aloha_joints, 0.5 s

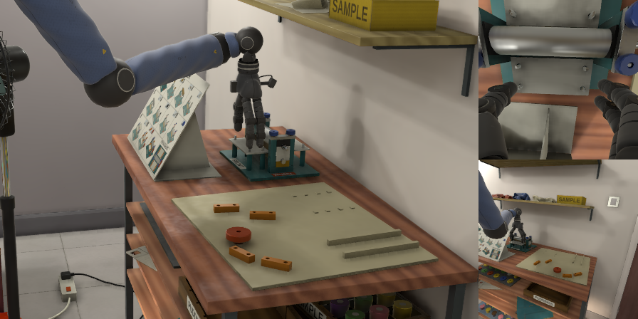R joints 29 15 -3 70 65 -106 63, 840 -482 868, 3 1 -100, -65 -76 -3, 130, tips 0 -79 177, 15 74 178, -15 74 179. Torso joints 930. Base. Camera -1007 -1558 1464, 82 49 -30, 52 -85 4
[0.509, 0.256, -0.059, 1.225, 1.131, -1.857, 1.107, 0.85, 0.000, -0.079, 0.177, 0.015, 0.074, 0.178, -0.015, 0.074, 0.179, 0.930, 0.000, 0.000, 0.000]

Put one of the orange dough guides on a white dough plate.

[0.425, 0.310, -0.002, 1.351, 1.110, -1.905, 1.142, 0.61, 0.000, -0.063, 0.177, 0.015, 0.051, 0.178, -0.015, 0.052, 0.178, 0.930, 0.000, 0.000, 0.000]
